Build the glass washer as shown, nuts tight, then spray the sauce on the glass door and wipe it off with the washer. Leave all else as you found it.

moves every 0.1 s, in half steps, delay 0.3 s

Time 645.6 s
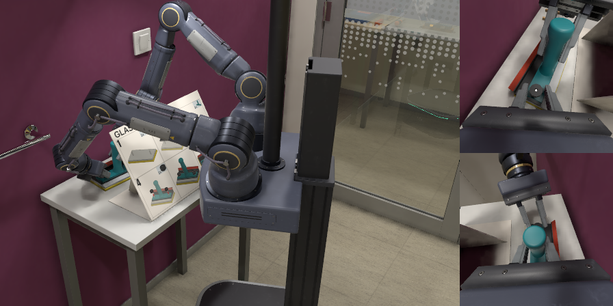C529 R403713626456570444421500561030e457598661 L394723617524568569594500467034e423625546

hold
hold
hold
L500498500500502500500
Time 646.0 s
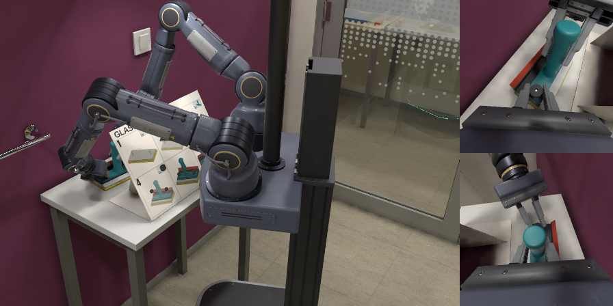C529 R403713626456570444421500561030e457598661 L394723617516568571598500478026e424623543

L502498498500516500500
L502498498500534500500
L502498498500544500500
L504498499500542500500
L502498498500528502500
L502498498500512502510
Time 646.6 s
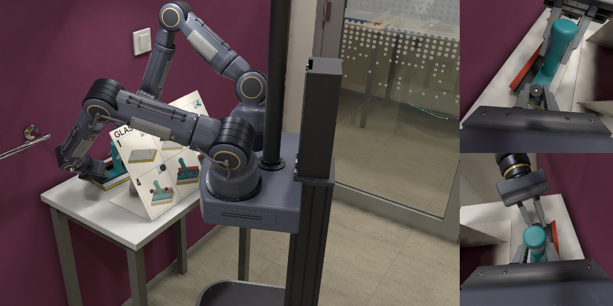C529 R403713626456570444421500561030e457598661 L394723617524568569595499468026e423625545

L502498498502504500508
hold
L502500500500500500500
L502500500
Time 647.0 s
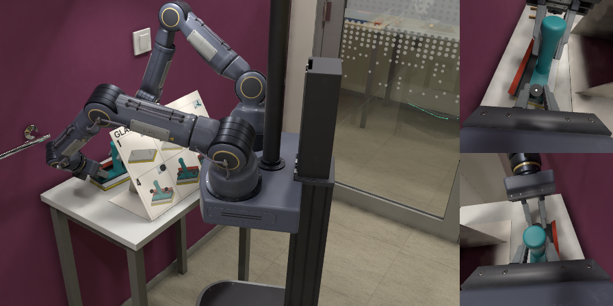C529 R403713626456570444421500561030e458598661 L395723617537569563587499450026e423630550

hold
hold
hold
hold
